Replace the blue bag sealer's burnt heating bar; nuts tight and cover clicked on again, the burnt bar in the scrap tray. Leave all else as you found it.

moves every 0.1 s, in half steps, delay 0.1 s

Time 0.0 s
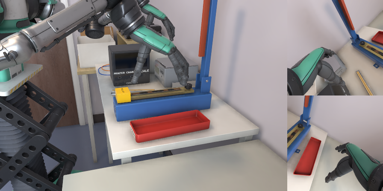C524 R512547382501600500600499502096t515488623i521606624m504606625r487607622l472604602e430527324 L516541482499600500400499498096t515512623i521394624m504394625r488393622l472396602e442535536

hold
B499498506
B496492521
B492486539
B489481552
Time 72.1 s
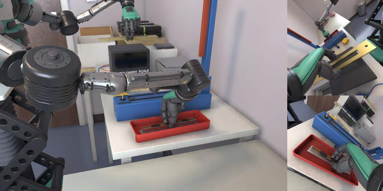C524 R524593405500600499472501596009t515536624i524560625m506561624r490542556l478542551e461534347 L484546518499600500476500597034t516476624i524428626m506427625r489457556l478458551e407532541

R500502497t501506498i499496499m500498499
Rt501500500i500499500m500499500
R500502500t500499500i500501500m500501500
R500500500t500499500i500502500m500502500
Rt500498500i500503500m500503500
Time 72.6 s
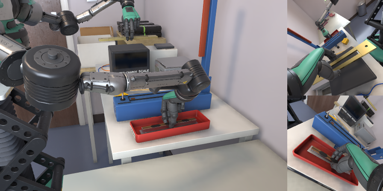C524 R524593405500600499472501596011t515534624i524560625m506561625r490542556l478542551e461534347 L484546518499600500476500597034t516476624i524428626m506427625r489457556l478458551e407532541

R500496500t500498500i500503500m500504500
R500480500t500491500i500508500m500510500r500500503l500499503
R500464500m500511501r500499504 Lt504470490i497520495
R497458503t500493500m500507501r500497505l501498506
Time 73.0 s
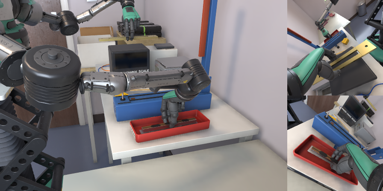C524 R524591404500600499473501596023t515529624i524567625m506568624r490542558l478541552e461532346 L484546518499600500476500597034t516476624i524428626m506427625r489457556l478458551e407532541

R494456509m500500501r500499505l500499503
R490450518500502500500r500500504e501482487
R485446533500506500500r500501503l500500502e503480486
R475442551500508500500r500500502e503484492
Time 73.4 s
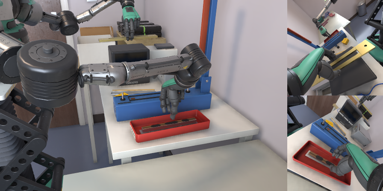C524 R523581407500600499474501596031t515524624i524570625m506571626r490540564l478540556e461529344 L484546518499600500476500597034t516477624i523428626m506428625r489457556l478458551e407532541

R468442567500510500500r500500502e504488501
R464458579501510499500l500500502e506494511
R459480586503510500500e507502518
R457494589501508501500e510506524
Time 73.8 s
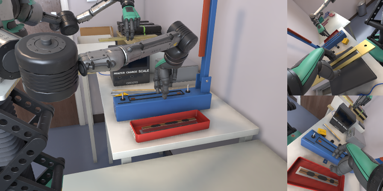C524 R516571423500600499481501598031t515524624i524570625m506570626r490541566l478540559e462528345 L484546518499600500476500597034t516477624i523428626m506428625r489457556l478458551e407532541

R458498591500508500500l501500501
R458504591501510499500
R457512589501510499500
R457524586500510500500 Lt502470490m500513496
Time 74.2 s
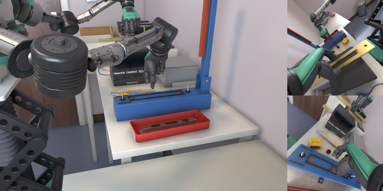C524 R509571440500600499487501599031t515524624i524570625m506570626r490541566l479539560e465529351 L484546518499600500476500597034t516477624i523428626m506428625r489457556l478458551e407532541

R458530585501510499500
R461536585501508499500e504514549
R459538584501508499500e503512554
R464534577501508499500
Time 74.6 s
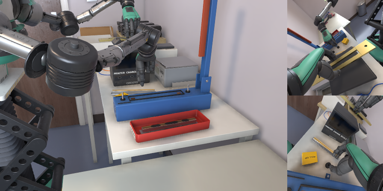C524 R499579461500600499494501600031t515524624i524570625m506570626r490541566l479539560e466533364 L484546518499600500476500597034t516477624i523428626m506428625r489457556l478458551e407532541

R468532567501508499500
R475524551500506500500
R482516535500504500500
R492506517
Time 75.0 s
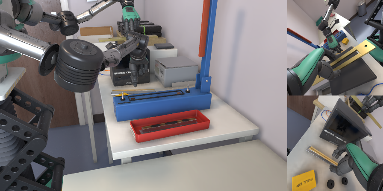C524 R493584474500600499499501600031t515524624i524570625m506570626r490541566l479539560e466535372 L484546519499600500476500597034t516477624i523428626m506428625r489457556l478458551e407532541

hold
R500498500
hold
R499502499t500502500i500497500m500497500
R497518494503502500500t500504500i500495500m500494500
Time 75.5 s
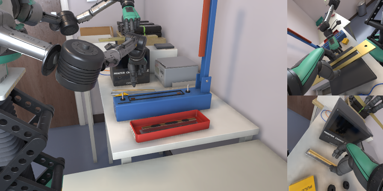C524 R492585476500600500500500600031t515524624i524570625m506570626r490541566l479539560e466536374 L484546518499600500476500597034t516477624i523428626m506428625r489457556l478458551e407532541

R493534490503504500500t500504500i500495500
R493540493t500504500i500495500m500494500 Lt501470490i499519495
R497536497t500504500i500495500m500494500
R500522500t500504500i500495500m500494500
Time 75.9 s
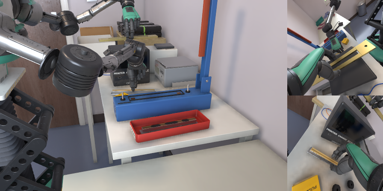C524 R492591475500600501501499600021t515528624i524565625m506564626r490541566l479539560e465539372 L484546518499600500476500597034t515477624i523428626m506428625r489457556l478458551e407532541

Rt500504500i500494500m500499499
R500498500501500499500t500504500i500494500
Rt500504500i500494500
Rt500503499i499498499m500497500
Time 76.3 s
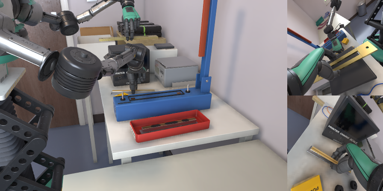C524 R492594475501600501501499600013t515532625i525558626m506561625r490541566l479539560e464540372 L484546518499600500476500597034t514477624i524428626m506427625r489457556l478458551e407532541

Rt501508497i498496498m500494499r500500498l500500498 Lt504470490m500514495
Rt501514496i498494497m500492498r500500497
Rt501514495l501500497
Ri499492497m500494497r500500497
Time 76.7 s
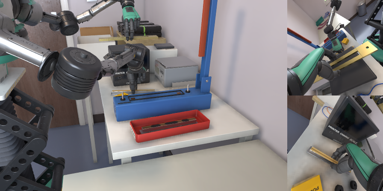C524 R492594475501600501501499600010t515533624i524558626m506558625r490541564l479540558e464540372 L484546518499600500476500597034t514477624i524428626m507427625r489457556l478458551e407532541

Rr500500497l501500498
Rl500500498 Lt505470490
Rr500500497l500500498
R499496499
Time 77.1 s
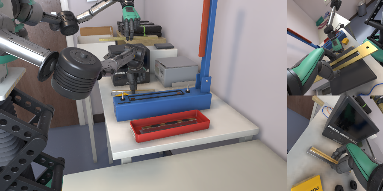C524 R492594475501600501501499600009t515533624i524557625m506558625r490540561l479540556e464540372 L484546518499600500476500597034t514477624i524428626m507427625r489457556l478458551e407532541

R499478499t502514496r500500497l500500498
R503460494499500499500
R511450483496496499500r500501498l500501498
R520446469494492500500e515466484
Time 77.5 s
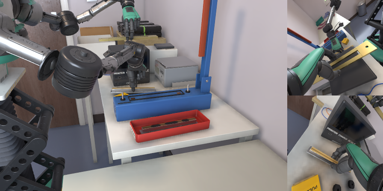C524 R492590475501600501501499600009t515533624i524557625m506558625r491540558l479540553e465539372 L484546518499600500476500597034t515477624i524428626m507428625r489457556l478458551e407532541

R529438453492490500500
R536436440487488499500r499501499l500501499
R542436435486486497500
R545442432484486499500
